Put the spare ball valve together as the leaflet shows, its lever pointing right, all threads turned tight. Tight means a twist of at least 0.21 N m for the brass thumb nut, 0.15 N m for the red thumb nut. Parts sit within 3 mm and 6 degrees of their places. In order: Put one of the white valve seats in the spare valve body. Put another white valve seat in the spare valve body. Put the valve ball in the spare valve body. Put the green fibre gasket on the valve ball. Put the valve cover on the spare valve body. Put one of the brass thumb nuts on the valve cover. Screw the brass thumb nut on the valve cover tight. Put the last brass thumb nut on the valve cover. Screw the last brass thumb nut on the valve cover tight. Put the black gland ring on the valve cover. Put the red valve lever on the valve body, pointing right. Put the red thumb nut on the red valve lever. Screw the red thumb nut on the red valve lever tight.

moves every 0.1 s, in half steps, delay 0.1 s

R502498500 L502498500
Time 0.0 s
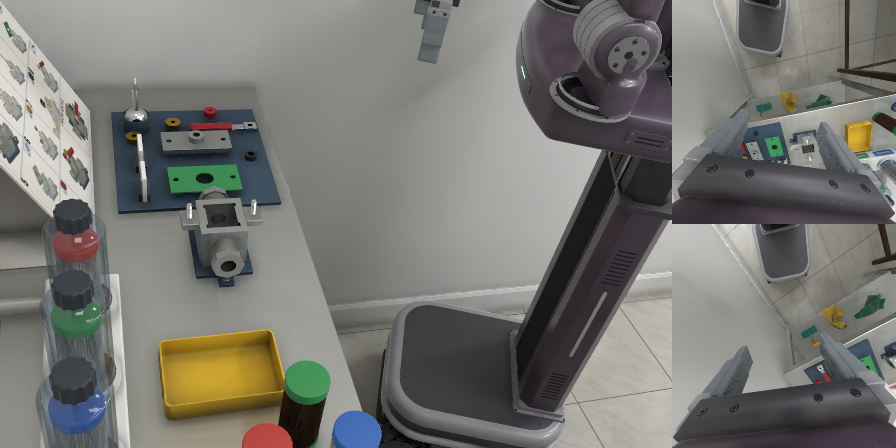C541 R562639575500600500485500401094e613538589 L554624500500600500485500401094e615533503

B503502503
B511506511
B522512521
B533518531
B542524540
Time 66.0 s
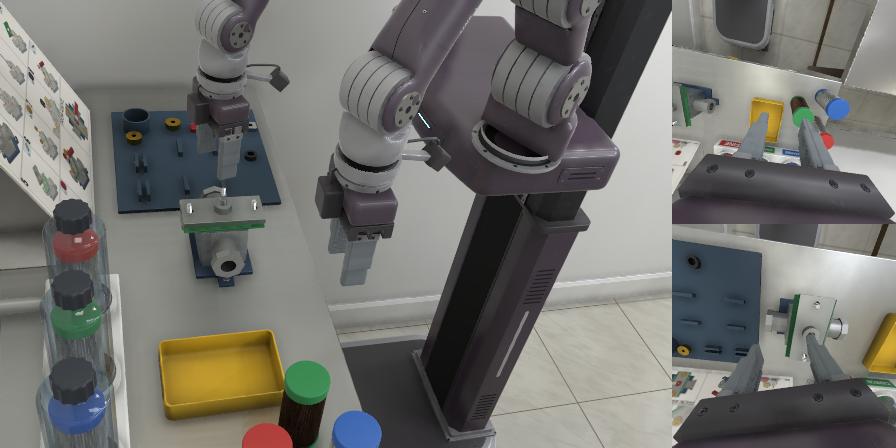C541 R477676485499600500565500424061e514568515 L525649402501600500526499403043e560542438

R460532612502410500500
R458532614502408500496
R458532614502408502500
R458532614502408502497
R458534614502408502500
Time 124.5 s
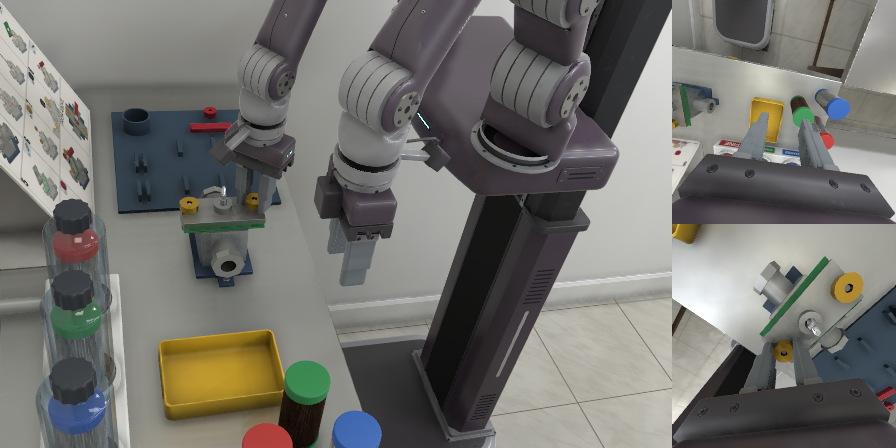C541 R495686473500600500409499541038e523574505 L525649402501600499526499403043e560542438

R502498502500490500500
R502498502500450500500
R500498502500406500500
R500498502500386500500
R502498502500382500500
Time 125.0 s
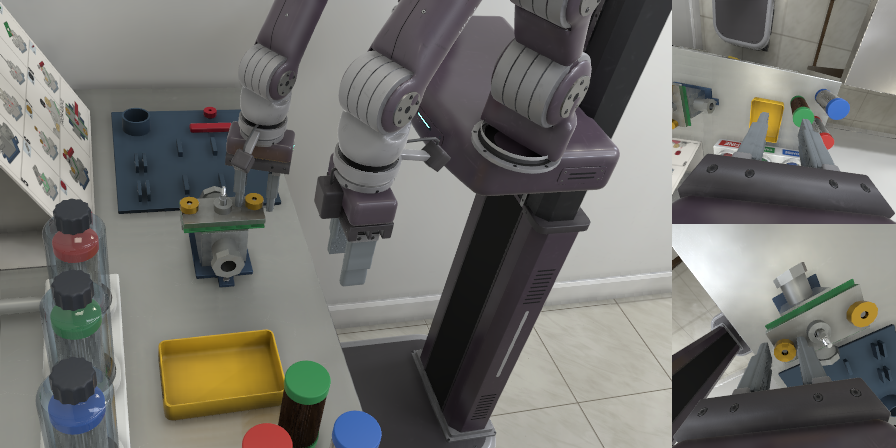C541 R495686473500600500404500473037e523574505 L525649402501600499526499403043e560542438

R502498502500382500500
R502498502500382500500
R502498502500380500500
R502498504500380500500
R500498504502382500500
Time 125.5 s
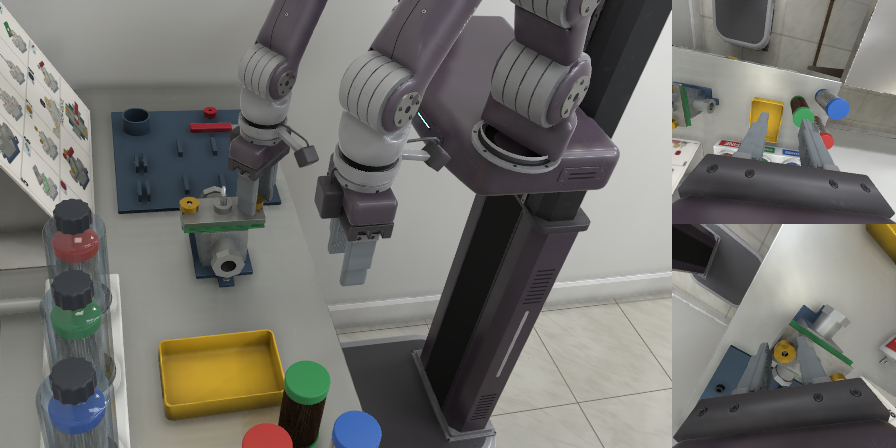C541 R496686473500600500481500402037e523574505 L525649402501600499526499403043e560542438

R500498502502382500500
R502498502500382500500
R502498502500382500500
R502498502500382500500
R502498502500380500500
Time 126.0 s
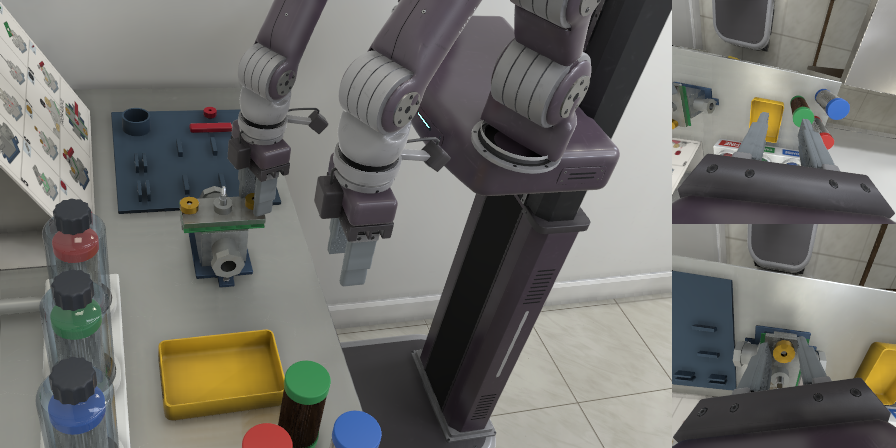C541 R496686473500600500572500431037e523574505 L525649402501600499526499403043e560542438

R500498502500382500500
R500498502500382500500
R502498502500382500500
R502498504500380502500
R502498502500380502500
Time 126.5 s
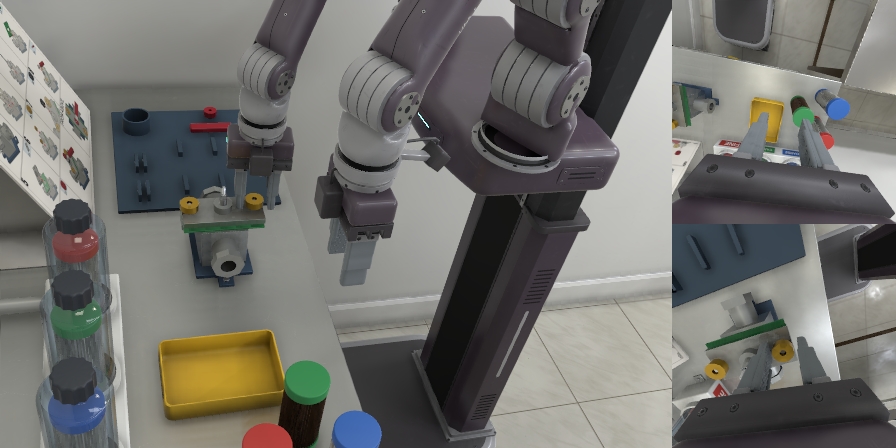C541 R495686473500600500590500544037e523574505 L525649402501600499526499403043e560542438

R502498502500382500500
R500498502500382500500
R500498502500382500500
R502498502500382500500
R502498502500382500500
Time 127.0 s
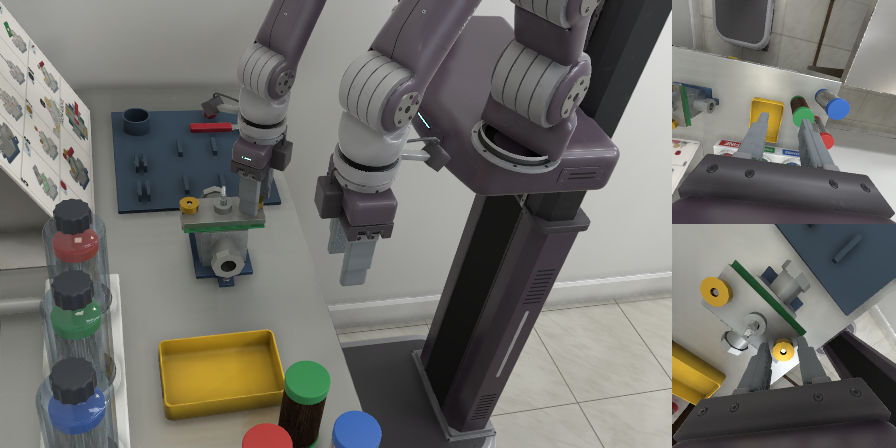C541 R495686472500600500512500599037e523574505 L525649402501600499526499403043e560542438

R502498504500382502500
R502498504500390502500
R502498502500430500500
R500498502500482500463
R500498502500544500500
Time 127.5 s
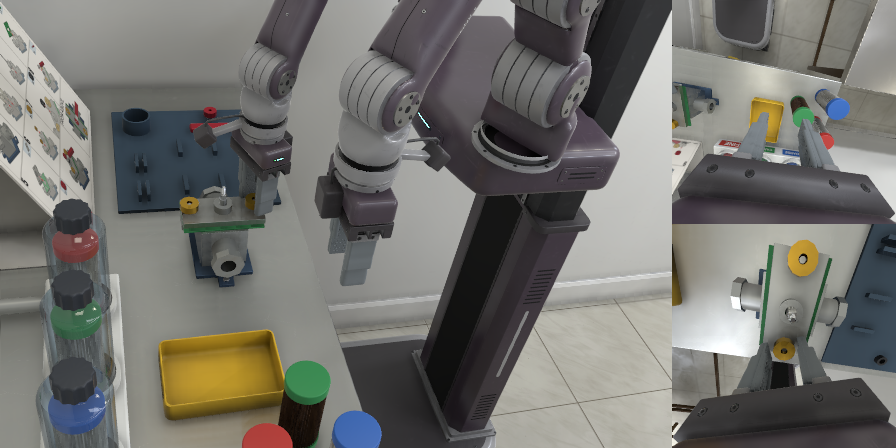C541 R495686473500600501446499584028e523574505 L525649402501600499526499403043e560542438

R502498502498592500500
R502498502498612500500
R502498502500616500500
R502498504500616500500
R502498504500616500500
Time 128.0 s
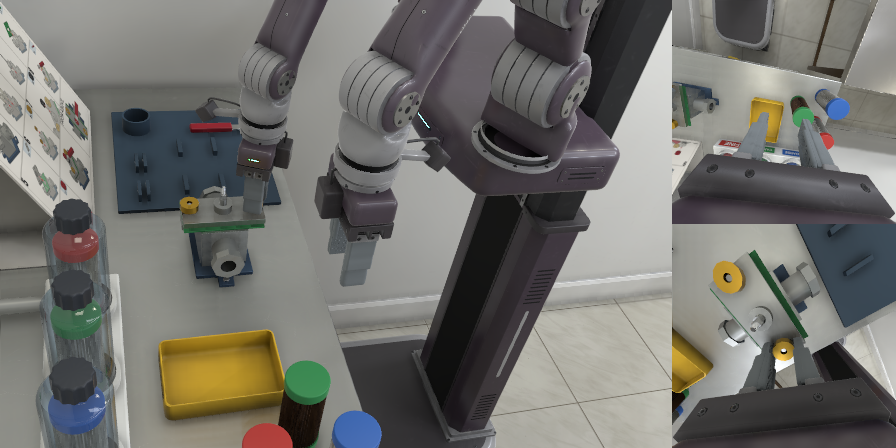C541 R495686472500600500535500594027e523574505 L525649402501600499526499403043e560542438

R502500504500616500500
R502500504500616500500
R502500506500614500500
R502500506498614500500
R502500506498616500500
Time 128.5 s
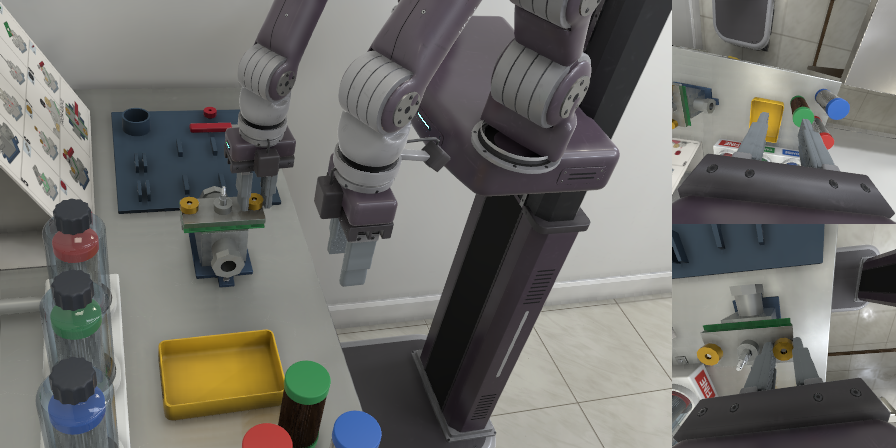C541 R495686472499600500599501513026e523574505 L525649402501600499526499403043e560542438

R504500506500616498500
R504500506500616498500
R504500506500616498500
R506500506500616498500
R506500506500616498500
